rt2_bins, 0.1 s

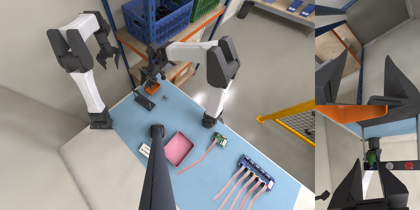R 256 79 100, -51 70 -50, -77 -63 -10, 31. L 397 295 101, -9 1 -100, -2 100 1, 75. Camera -100 0 620, 41 0 -91, 0 -100 0

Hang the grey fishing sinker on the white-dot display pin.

0 128 121 127 121 130 116 148 128 128 128 128 128 128 0
